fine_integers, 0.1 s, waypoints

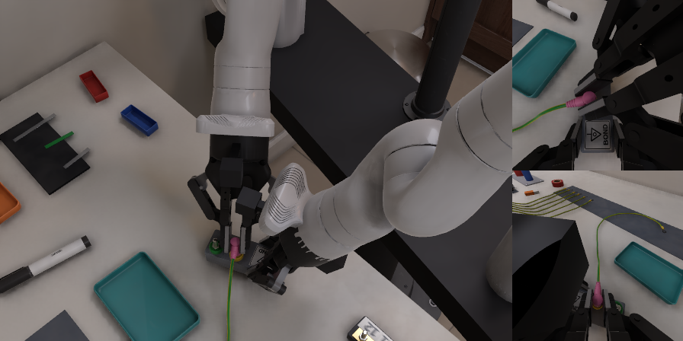R 416 111 69, 41 54 -73, 80 -60 1, 13. L 392 145 32, 30 -40 -86, -80 -60 0, 39. Camera 575 444 720, -29 -50 -81, -85 53 -2
41633,11072,6861,-23717,-11981,-9368,1288,39220,14533,3151,25246,-12709,6798,3938

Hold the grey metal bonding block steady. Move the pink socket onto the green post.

41626,11087,6940,-23694,-11984,-9347,0,39262,14463,3052,25248,-12724,6807,44
